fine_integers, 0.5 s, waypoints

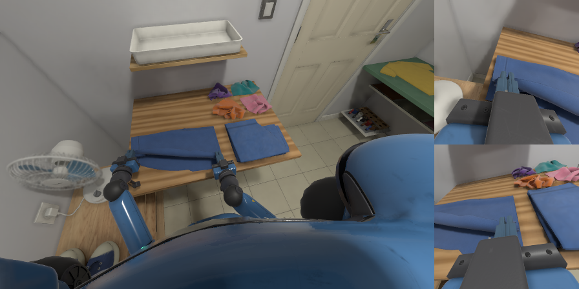R 424 -110 842, 96 0 -28, 0 -100 0, 4. L 539 294 844, 93 0 -36, 0 -100 1, 4. Base. Camera 98 -18 1450, 53 -14 -84, -26 -97 0
42448,-11048,84221,25114,25,18823,372,53938,29370,84361,25880,76,17682,424,0,0,0

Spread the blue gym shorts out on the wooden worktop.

42106,-11025,84994,23319,38,21067,542,53761,29511,85364,24557,54,19597,208,8,1,0
